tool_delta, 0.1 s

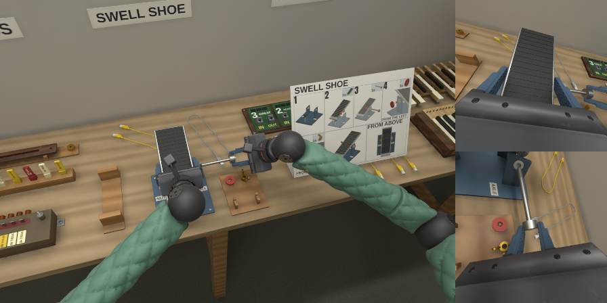R 38 811 655, -68 66 33, -21 -60 77, 27. L -134 757 582, -24 43 87, 96 1 26, 94. Base. Camera 881, 1 77 64, 100 -2 0

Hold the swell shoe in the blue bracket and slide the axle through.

R504500501500501500473 L489500504500500499490 B500500500
